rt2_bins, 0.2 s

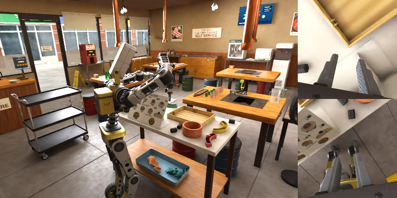R 381 -136 433, 1 0 -100, -1 -100 0, 24. L 580 75 201, 0 0 -100, -51 -86 0, 34. Base. Camera -362 -1345 798, 43 84 -33, 89 -46 -3

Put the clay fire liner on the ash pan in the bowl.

0 128 128 128 128 128 128 200 128 128 128 128 128 128 176 128 128 104
